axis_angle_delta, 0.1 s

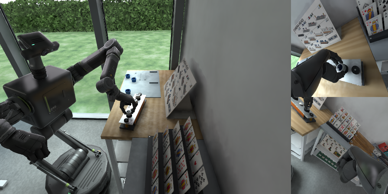R 344 -308 167, 0 0 -100, 94 33 0, 0, tips 21 44 80, 17 48 125, 6 43 74, -10 40 66, -22 39 59. L 497 116 89, -1 0 -100, -79 -61 0, 23, tips 15 -28 124, 24 -66 125, 5 -66 124, -9 -40 58, -21 -40 53. Base. Camera 837 -506 654, -29 78 -55, 94 33 -3

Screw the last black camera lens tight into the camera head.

right position: 0.0 0.0 0.0; thumb: 0.0 0.0 0.0; index: 0.0 0.0 0.0; middle: 0.0 0.0 0.0; ring: 0.0 0.0 0.0; little: 0.0 0.0 0.0
left position: 0.1 0.0 0.0; rotation: -0.01 -0.01 -1.00 27.6; gripper: 0.8; thumb: 0.2 -3.1 -1.2; index: -0.2 1.4 -0.4; middle: 0.1 1.3 -0.5; ring: -0.1 -0.1 -0.1; little: 0.0 -0.1 -0.1
base: 0.0 0.0 0.0
